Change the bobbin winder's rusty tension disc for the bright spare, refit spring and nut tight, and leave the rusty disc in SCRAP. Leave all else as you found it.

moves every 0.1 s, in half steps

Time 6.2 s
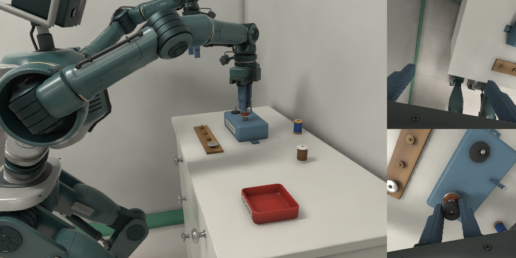C520 R536567475500600500559501581024e486507419 L498533546500600500519499402110e430498569

R502500501501492498500
R502500501500456500500
R502500501502416501500
R502500501502398501500
R502500501502394501500
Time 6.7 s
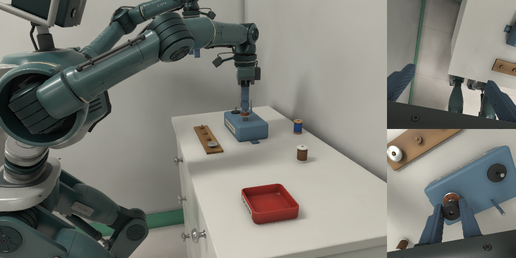C520 R536567475500600499500501600024e487508418 L498533546500600500519500402110e430498569

R502500501502394501500
R502500501502392501500
R502500501502394501500
R502500501502394501500e502506497
R502500501503394502500
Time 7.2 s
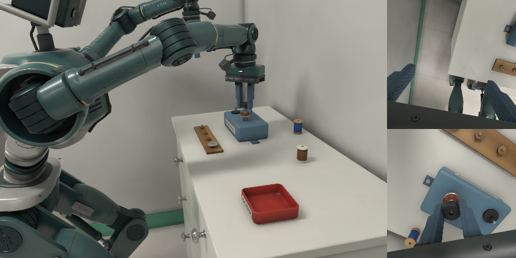C520 R536567475500600499415501552024e489511417 L498533546500600500519499402110e430498569

R502500501503396502500
R502500501502396501500
R500500503502394501500
R500500503503394502500
R500500503502394504500
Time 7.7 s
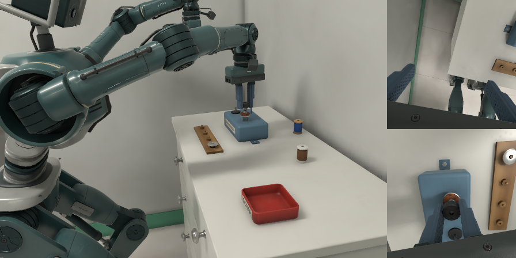C520 R536567475501600500410500457024e490514415 L498533546500600500519500402110e430498569

R500500503500392503500
R500500503500394503500e499504502
R500500503500394503500
R499500502500394503500
R499500502500394503500
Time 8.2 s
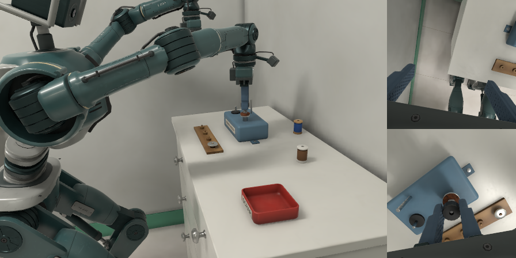C520 R536567475501600500488500401024e490516415 L498533546500600500519500402110e430498569

R499500502500396503500
R499500502500392503500
R499500502500402503500
R499500502502440501500
hold
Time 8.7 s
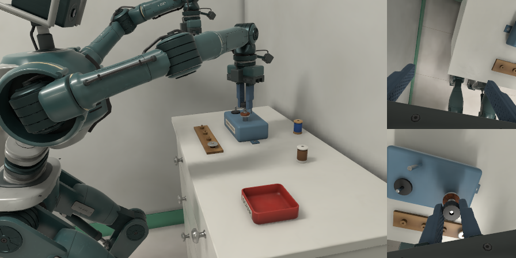C520 R536567475500600500561499421024e491518415 L498533546500600500519499402110e430498569

hold
hold
R500500500500546500510
R500500500500590500507
R500500500500604500500e496488502
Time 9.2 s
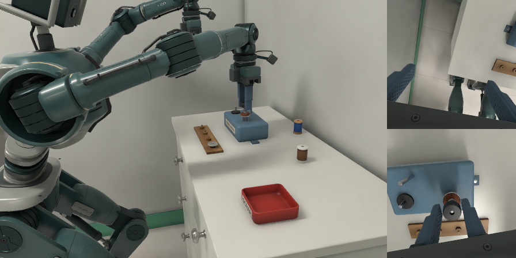C520 R536567475500600500522500403031e491518415 L498533546500600500519499402110e430498569

R500500500500606500500
R502500501498608499500
R500500500498606499500
R500498500498606499500
R501498498500608500500
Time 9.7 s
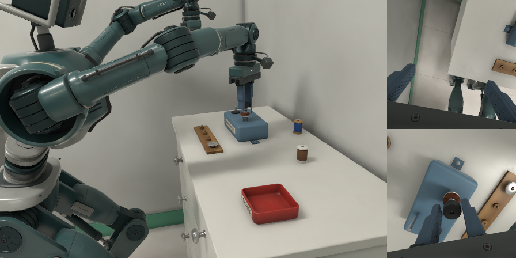C520 R536567475500600499428499431031e490515416 L498533546500600500519499402110e430498569

R500500500501606498500
R500502500498606499500e493486502
R500500500498606499500
R500498500498606499500
R500500500500606500500
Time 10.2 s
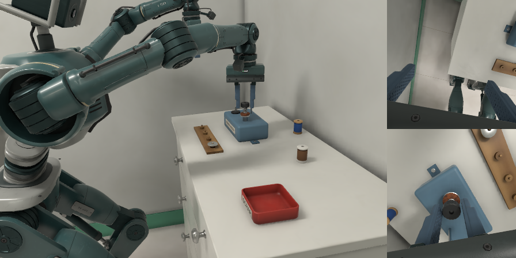C520 R536567475500600500401500515031e489512416 L498533546500600500519499402110e430498569

R500500500498606499500
R499500502498608499500
R499500502498606499500
R500500500498608499500
R501500498498608499500e492486504
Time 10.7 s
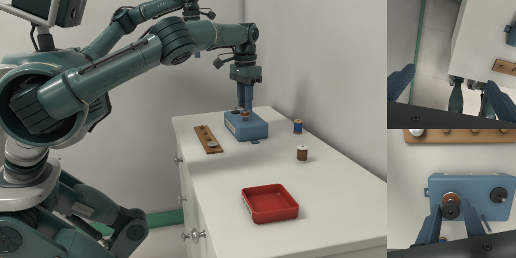C520 R536567475500600499461500592031e488510417 L498533546500600500519499402110e430498569

R500500500500608497500
R500500500498606499500
R500500500500606500500
R500498500500606500500
R500500500498606499500
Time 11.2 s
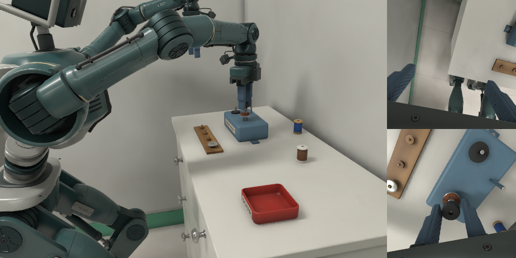C520 R536567475500600500567500575031e486507419 L498533546500600500519500402110e430498569

R500500500498608499500
R500500500498606499500e502504497
R500500500498606499500
R500500500500606500500
R500500500500598500500
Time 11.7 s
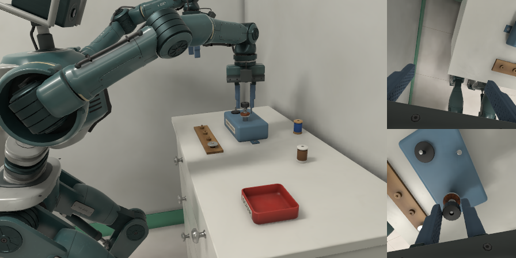C520 R536567475500600500598500483031e486506419 L498533546500600500519499402110e430498569

R500500500500562500500
hold
hold
hold
hold
R500500500500454500469
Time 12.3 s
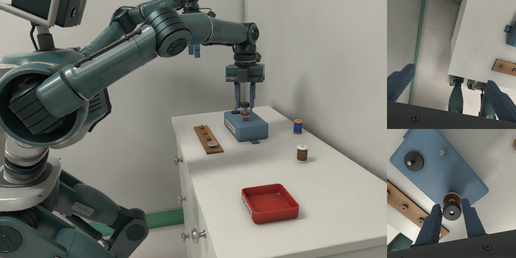C520 R536567475500600500595500470031e486506420 L498533546500600500519499402110e430498569

R500500500500408500500
R500500500502392501500
R500500500502392501500
R501500498502390501500
R501500498502390501500
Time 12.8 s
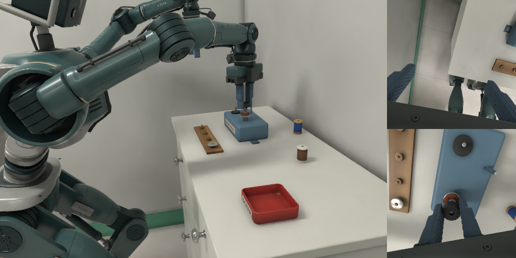C520 R536567475500600500581500558025e487509418 L498533546500600500519499402110e430498569

R503500500502392501500
R503500500502392501500
R503502500502392501500
R503502500502392501500
R502502501502390501500
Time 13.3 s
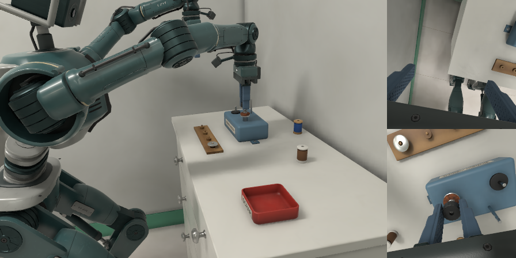C520 R535567475500600500480500598025e489512416 L498533546500600500519499402110e430498569

R503502502502390501500
R503502502502392501500e500504503
R503502502503392500500
R503502502503390500500
R502502504502392501500
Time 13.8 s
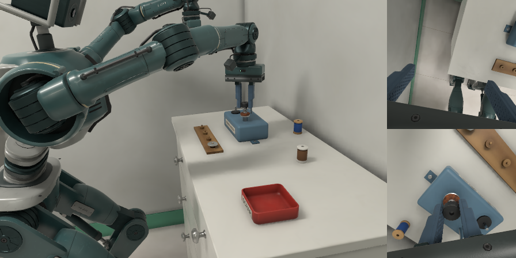C520 R536566475500600499405500533024e490514415 L498533546500600500519500402110e430498569

R502502504502392501500
R500502503503390502500
R500502503503392502500
R500502503502392501500
R500502503500390503500
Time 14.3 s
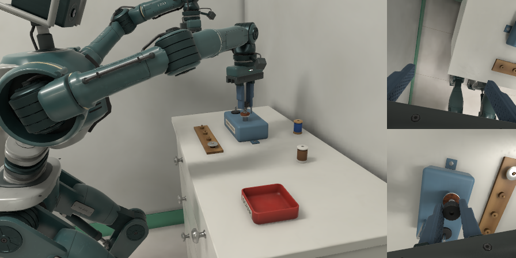C520 R536566475501600500424500435024e491516415 L498533546500600500519499402110e430498569

R499502504500390503500
R498502503500390503500
R499502502500392503500
R499502502500392503500
R499502502500390503500
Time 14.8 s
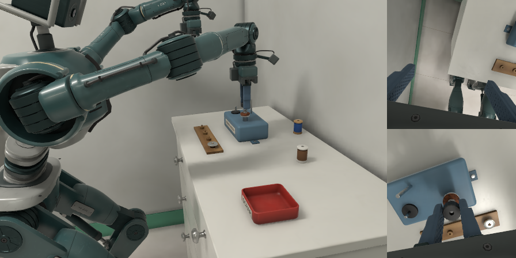C520 R536566475501600500508500400024e491519414 L498533546500600500519499402110e430498569

R499502502500390503500e499500504
R497502500500400503500
R497502500499436502500
hold
R498502499500496500500
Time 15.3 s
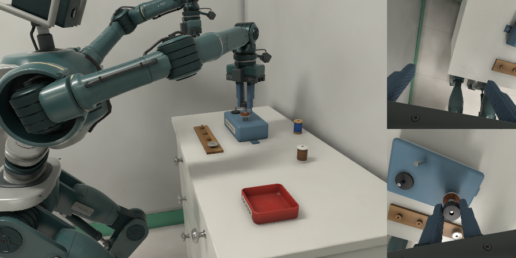C520 R536566475500600500570500429024e491519415 L498533546500600500519499402110e430498569

hold
hold
R498502499500548500510
R498502499500594500507
R500500500498608499500
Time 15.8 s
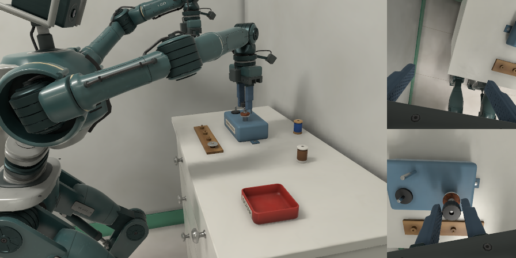C520 R536567475500600500532500405031e491519414 L498533546500600500519500402110e430498569

R500498500498610499500
R500500500500610500500
R500500500500610500500
R502500501498608499500
R500500500498608499500
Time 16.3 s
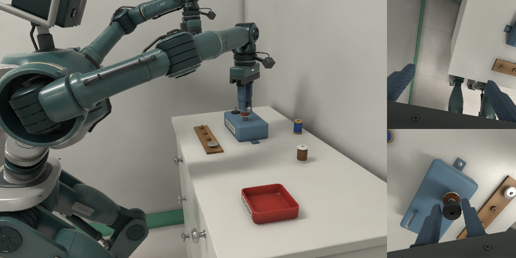C520 R536567475500600500434499425031e491518415 L498533546500600500519499402110e430498569

R500500500498608499500e494486501
R500498500498608499500
R500498500500610497500
R500500500500608497500
R500500500500608500500
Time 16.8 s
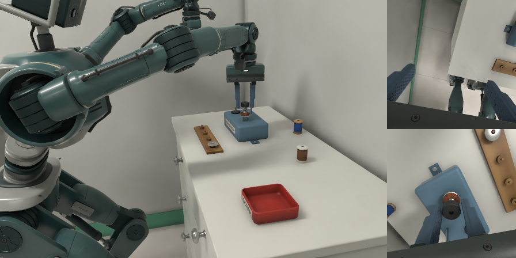C520 R536566475500600500402500519031e490515415 L498533546500600500519500402110e430498569

R500500500500610500500
R500500500498610499500
R500500500498610499500
R500500500498610499500
R500500500498608499500e493488502
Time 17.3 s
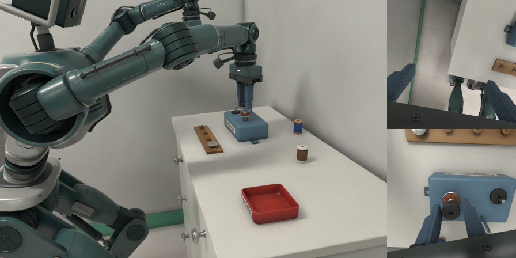C520 R536567475500600500468500595031e489513416 L498533546500600500519499402110e430498569

R500500500498608499500
R500500500498608499500
R500500500500610500500
R500500500501610498500
R500500500498608499500e492486507
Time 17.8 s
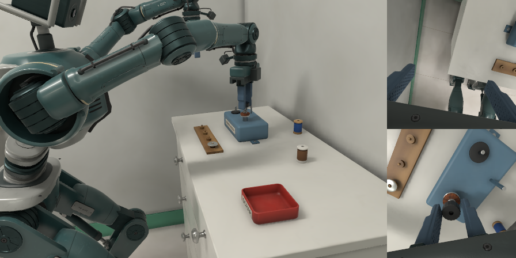C520 R536567475500600500566500575031e488510417 L498533546500600500519499402110e430498569

R500500500498610499500
R500498500498608499500
R500500500500608500500
R500500500500610500500
R499500502498602499500
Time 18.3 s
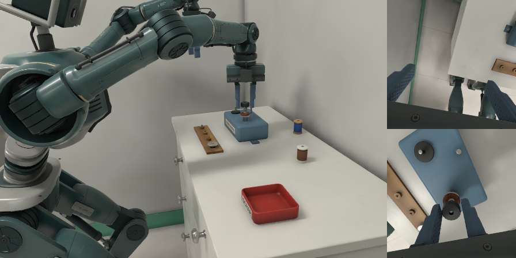C520 R536567475500600500600500491031e486507418 L498533546500600500519499402110e430498569

R499500502498564499500
R500500500500520500500
hold
hold
R500500500500454500469
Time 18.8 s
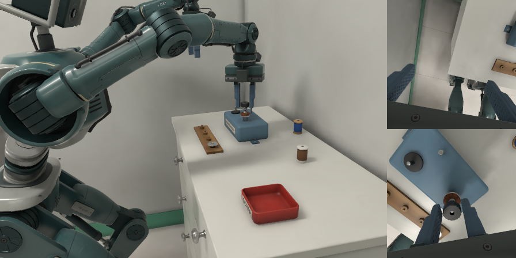C520 R536567475500600500595500468031e486506419 L498533546500600500519499402110e430498569

R500500500502408501500
R500500500502392501500e505508496
R500500500500390500500
R500500500500390500500
R500500500502392501500
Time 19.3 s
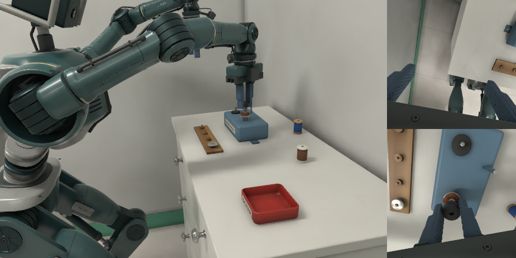C520 R536566475500600500582500557025e487509418 L498533546500600499519499402110e430498569

R500500500502390501500
R503500500502390501500
R503500500502390501500
R502500501502392501500
R502500501500392500500
